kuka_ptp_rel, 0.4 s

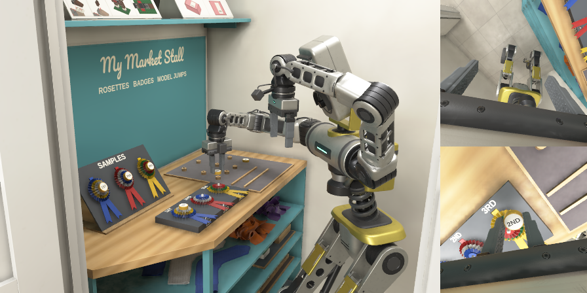R joints 82 68 -69 111 -88 104 113, 398 -315 952, 0 0 -100, -94 -34 0, 30. L joints 154 34 -110 100 143 -101 61, 313 135 1192, 0 0 -100, 0 -100 0, 110. Torso joints 349. Base. Camera 789 1346 1533, -23 -93 -27, -97 24 0

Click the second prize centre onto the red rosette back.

R: PTP_REL {A1 2.66, A2 -17.14, A3 -2.82, A4 -9.49, A5 -2.76, A6 0.65, A7 2.16}
R: GRIP(20.4)
